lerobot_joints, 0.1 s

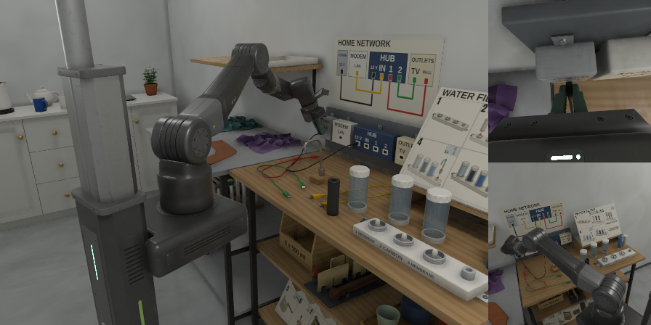R joints -17 73 34 -20 51 44, 878 130 909, 44 -14 -89, -29 -96 0, 11. Torso joints 494. Base. Camera -503 -806 1344, 66 68 -33, 71 -71 -3
{"j1.pos": -17.3, "j2.pos": 73.4, "j3.pos": 34.2, "j4.pos": -19.8, "j5.pos": 50.7, "j6.pos": 43.8, "grip.pos": 10, "t1.pos": 494.4, "forward.pos": 0.0, "left.pos": 0.0, "turn_left.pos": 0.0}

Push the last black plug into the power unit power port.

{"j1.pos": -17.3, "j2.pos": 73.2, "j3.pos": 34.8, "j4.pos": -20.1, "j5.pos": 50.4, "j6.pos": 44.2, "grip.pos": 0, "t1.pos": 494.5, "forward.pos": -0.2, "left.pos": 0.0, "turn_left.pos": 0.0}
